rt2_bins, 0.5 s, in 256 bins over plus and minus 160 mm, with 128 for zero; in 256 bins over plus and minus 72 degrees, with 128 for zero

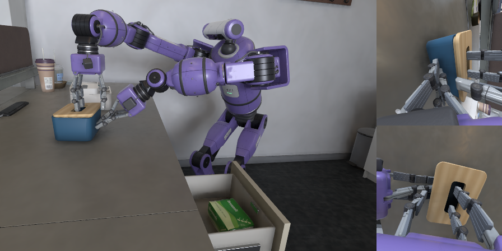R 806 -204 332, 0 0 -100, 62 -78 0, 64. L 788 -179 267, 49 -62 -61, 39 -48 79, 0. Camera 1358 528 553, -81 -50 -31, -54 84 6

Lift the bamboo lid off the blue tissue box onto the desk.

0 128 128 126 128 128 128 196 128 128 128 128 128 128 254
